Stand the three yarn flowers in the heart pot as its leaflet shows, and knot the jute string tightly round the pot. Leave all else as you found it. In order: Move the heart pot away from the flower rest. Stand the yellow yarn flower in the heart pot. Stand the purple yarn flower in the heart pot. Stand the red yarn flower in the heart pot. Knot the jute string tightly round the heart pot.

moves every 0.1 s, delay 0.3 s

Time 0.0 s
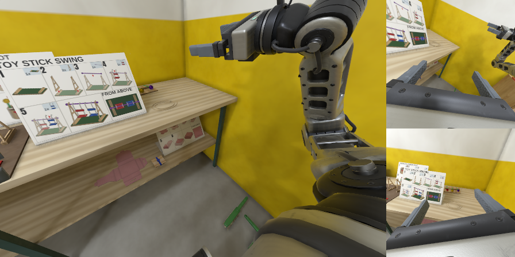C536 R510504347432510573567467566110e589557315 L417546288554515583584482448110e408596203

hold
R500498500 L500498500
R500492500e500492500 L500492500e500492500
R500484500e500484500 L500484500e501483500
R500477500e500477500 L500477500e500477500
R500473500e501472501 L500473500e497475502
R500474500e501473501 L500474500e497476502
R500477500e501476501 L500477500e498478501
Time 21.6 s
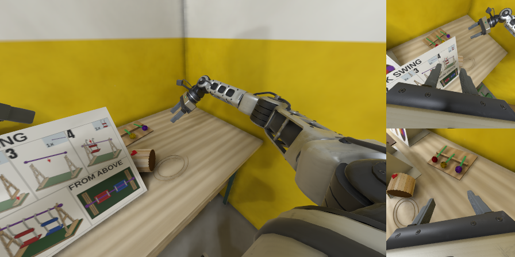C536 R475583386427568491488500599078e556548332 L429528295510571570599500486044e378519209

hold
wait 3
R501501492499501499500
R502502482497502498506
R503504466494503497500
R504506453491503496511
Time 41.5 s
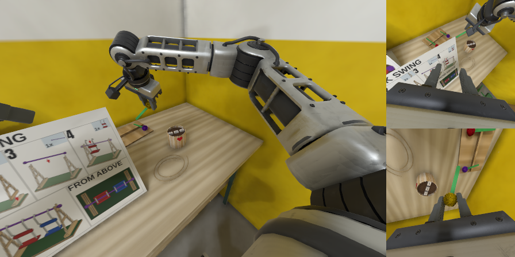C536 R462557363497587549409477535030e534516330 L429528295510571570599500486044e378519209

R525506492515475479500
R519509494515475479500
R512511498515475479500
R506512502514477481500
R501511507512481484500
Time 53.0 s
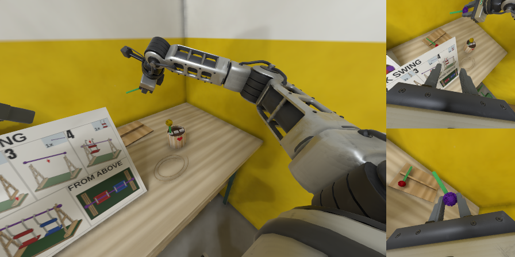C536 R453546384452564560509435576029e547528333 L429528295510571570599500486044e378519209

R539504480518474480500
R536507481518474480500
R533512483518475480500
R530517484518475481500
R524524487518474481500
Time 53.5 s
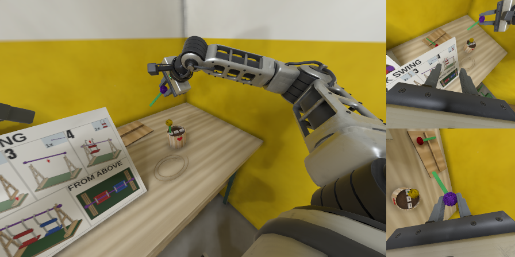C536 R474546372447562557453422541029e573528328 L429528295510571570599500486044e378519209

R518531491518474480500
R511532497517476481500e513503491
R505529503515480484500
R497521514509488491500
R492516522503496497500
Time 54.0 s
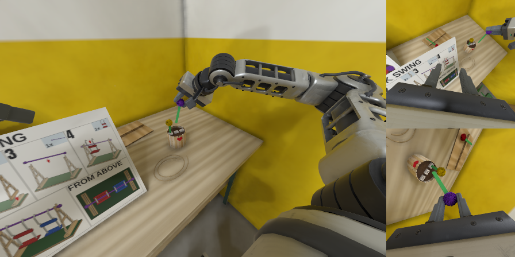C536 R489556365444564552420442486029e589531319 L429528295510571570599500486044e378519209

R491513520
R493512514
R497510507
R499506502
hold
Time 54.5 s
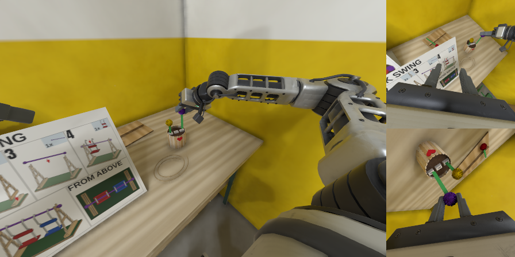C536 R488568372444565551417458463029e587532321 L429528295510571570599500486044e379519209

R500501499
hold
hold
hold
R501499500507500499500
R501498500512500499500
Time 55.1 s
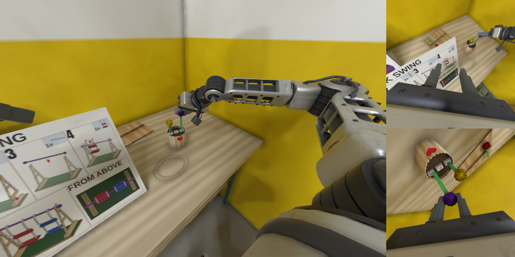C536 R487571373444565551417458463029e586533322 L429528295510571570599500486044e378519209

R501498500509500499500
hold
R500500500
hold
hold
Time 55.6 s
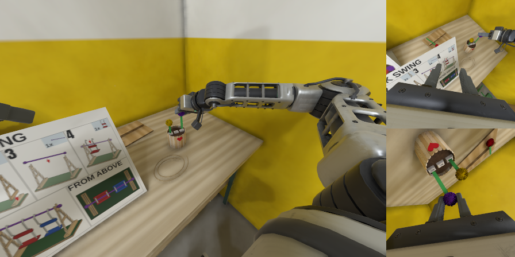C536 R487570373445560558417463458029e587534321 L429528295510571570599500486044e378519209

R500501499
R501502499
R501504499
R500504501
R499503503
R498503503
R498503502
R499502502
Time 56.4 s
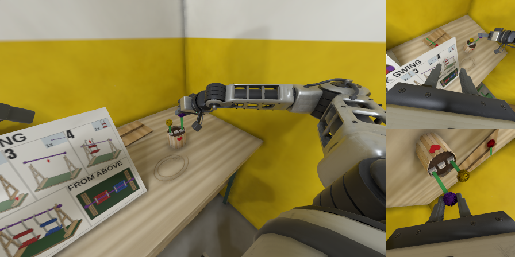C536 R487571373445560558417463458029e587535321 L429528295510571570599500486044e378519209

R500503502
R501504499
R501505498
R501507498
R501510499
